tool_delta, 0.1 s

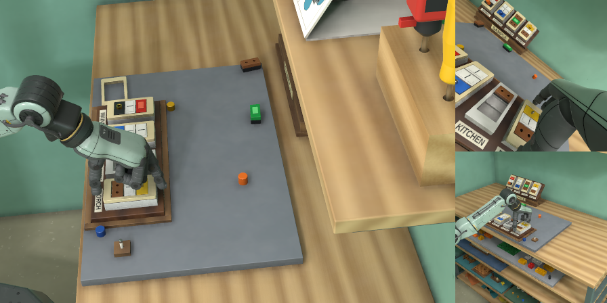R -238 1000 999, -1 100 -2, 100 1 9, 72, tips 19 -5 148, 19 120 150, 8 53 77, -13 51 67. Camera 1071, -3 68 73, 100 5 0

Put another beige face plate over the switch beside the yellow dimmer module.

R500500499500500500501t500498500i500500500m500498509r500498506
